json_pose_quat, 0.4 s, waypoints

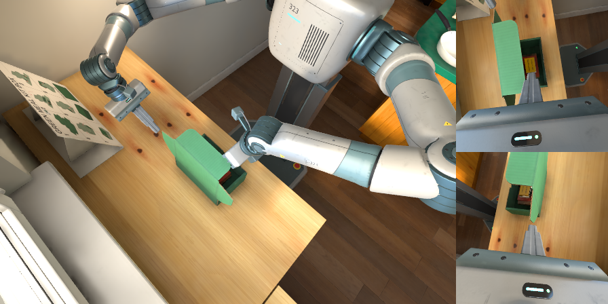R 592 -200 186, -22 43 -88, 97 2 -23, 0. L 502 61 227, -3 -35 -93, -100 3 2, 0. Base. Camera 832 271 983, -39 -26 -88, -68 73 9
{"right": {"position": [0.592, -0.200, 0.186], "rotation": [0.238, -0.697, -0.673, -0.072], "gripper": 0.000}, "left": {"position": [0.502, 0.061, 0.227], "rotation": [0.137, 0.687, -0.704, 0.118], "gripper": 0.000}, "base": [0.000, 0.000, 0.000]}

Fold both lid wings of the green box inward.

{"right": {"position": [0.593, -0.197, 0.185], "rotation": [0.237, -0.697, -0.673, -0.071]}, "left": {"position": [0.541, 0.184, 0.222], "rotation": [0.201, 0.684, -0.696, 0.084]}}
